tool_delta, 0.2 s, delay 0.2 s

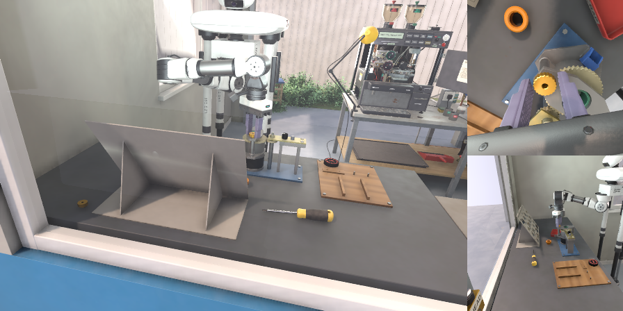R 83 350 927, 0 100 0, -64 0 77, 32. Base. Camera 517, 2 43 90, 100 -4 0

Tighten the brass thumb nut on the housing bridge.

R500500500500500388500
